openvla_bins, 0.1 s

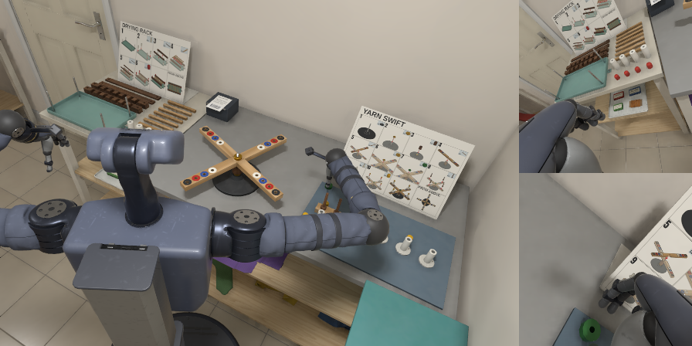R 278 26 1378, -7 72 69, 47 -59 65, 46, tips 15 16 124, 24 77 125, 6 77 125, -10 40 66, -22 39 60. L -630 -55 1102, -7 72 69, -1 69 -72, 96, tips 15 12 123, 21 -106 124, 4 -106 125, -13 -107 122, -28 -104 102. Base. Camera 1009, 7 -72 -69

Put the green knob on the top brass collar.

128 128 128 128 128 128 123 128 128 128 128 128 128 128 128 128 128 128 128 128 128 128 128 128 128 128 128 128 255 128 128 128 128 128 128 128 128 128 128 128 128 128 128 128 128 128 128
